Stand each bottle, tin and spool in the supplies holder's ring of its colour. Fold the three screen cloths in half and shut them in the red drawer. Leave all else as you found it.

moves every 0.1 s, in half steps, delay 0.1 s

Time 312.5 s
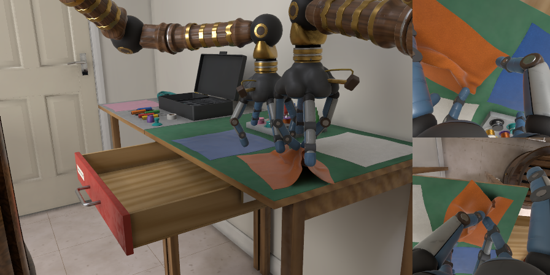C515 R555558444500600500401500516000t500498678i621500675m500517677r379500674e581499344 L539566485500600500400500492089t500555679i646500657m500446679r354500658e443494526

L495502497
L495502497
L496500498
hold
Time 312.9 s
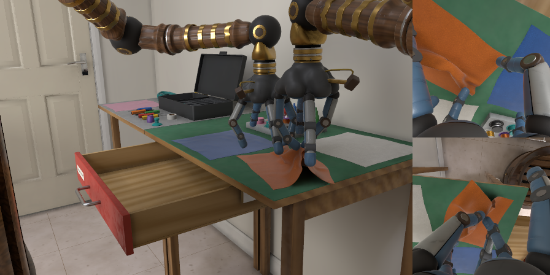C515 R555558444500600500401500516000t500498678i621500675m500517677r379500674e581499344 L538567485500600500400500492090t500555679i646500657m500445679r354500658e442495526

hold
Lt500496500m500503500
Lt500491500m500508500
Lt500487500m500512500
Lt500487500m500512500
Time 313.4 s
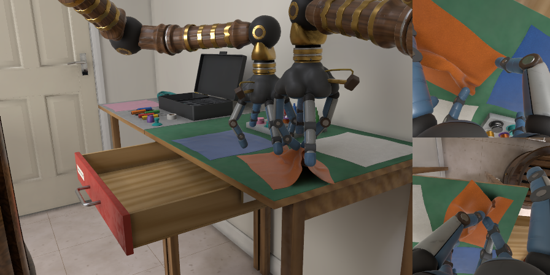C515 R555558444500600500401500516000t500498678i621500675m500517677r379500674e581499344 L538567485500600500400500492083t500551679i646500657m500448679r354500658e442495526

Lt500487500m500512500
Lt500487500m500512500
Lt500487500m500512500
Lt500487500m500513500
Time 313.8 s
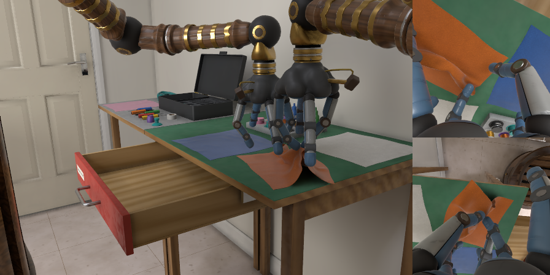C515 R555558444500600500401500516000t500498678i621500675m500517677r379500674e581499344 L538567485500600500400500492051t500533679i646500657m500463679r354500658e442495526

Lt500487500m500513500
Lm500513499
Lt500493499m500512499
Lm500506499
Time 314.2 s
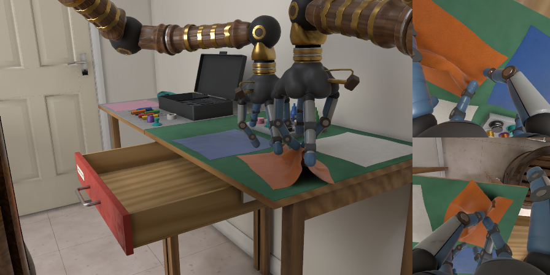C515 R555558444500600500401500516000t500498678i621500675m500517677r379500674e581499344 L538567485500600500400500492023t500519680i646500657m500476680r354500658e442495526

Lm500501499
Lt500496498i498500502m500505497r502500501
Lt500499500i499500500m500502500r499500500
L500498500t500498499i499500501m500502499r499500500
